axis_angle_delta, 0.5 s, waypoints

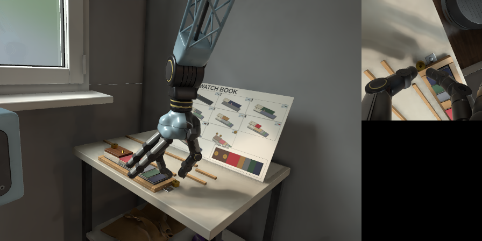R 633 2 849, 0 0 -100, -75 66 0, 15, tips 0 -20 176, 30 125 157, 0 18 178, -30 125 157. Camera 70 -338 1158, 83 50 -24, 53 -84 9

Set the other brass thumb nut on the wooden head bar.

position: 0.1 -0.3 -1.3; rotation: 0.26 0.46 0.85 0.9; gripper: 1.5; thumb: 0.0 0.1 0.0; middle: 0.0 0.0 0.0; ring: 0.0 -0.1 0.1
